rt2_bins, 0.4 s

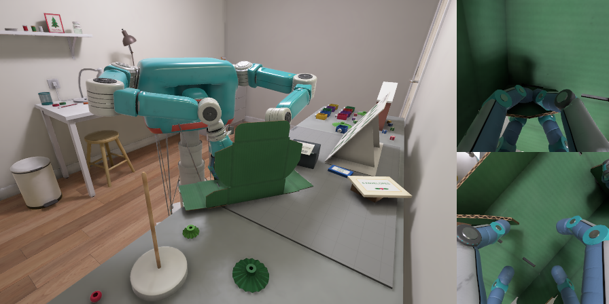R 491 1 85, 10 29 -95, 99 -9 7, 70, tips 0 -41 123, 42 0 123, 0 42 123, -42 0 123. L 543 161 40, 24 -7 -97, -72 -69 -13, 1, tips 0 7 122, 7 0 122, 0 -7 122, -7 0 123. Base. Camera 1085 -283 464, -82 38 -43, 42 91 2

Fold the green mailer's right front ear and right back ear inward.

0 154 79 131 79 107 124 112 128 128 128 128 128 128 128 128 128 128 128 128 128 128 128 128 128 128 255 128 128 128 128 128 128 128 128 128 128 128 128 128 128 128
